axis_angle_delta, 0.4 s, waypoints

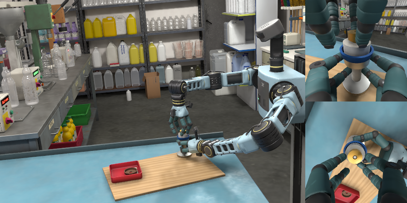R 533 72 144, 0 0 -100, -70 72 0, 38, tips 19 -28 131, 19 26 131, -19 23 131, -19 -23 131. L 520 62 74, 55 -81 -19, -83 -56 0, 44, tips 18 31 130, 19 -29 131, -19 -15 131, -19 18 130. Base. Camera 582 1732 771, 4 -96 -27, -100 -2 -8

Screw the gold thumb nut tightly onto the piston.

right position: -0.8 0.5 0.0; rotation: 0.00 0.00 1.00 31.0; gripper: 3.6; thumb: 0.0 0.2 0.0; index: 0.0 0.0 0.0; middle: 0.0 0.2 0.0; ring: 0.0 -0.2 0.1
left position: 0.0 0.0 -0.1; rotation: -0.58 -0.79 0.23 0.3; gripper: 2.9; thumb: 0.1 -3.6 -1.5; index: 0.0 5.3 -3.7; middle: 0.0 4.7 -4.0; ring: 0.1 -4.8 -3.7
base: 0.0 0.0 0.0
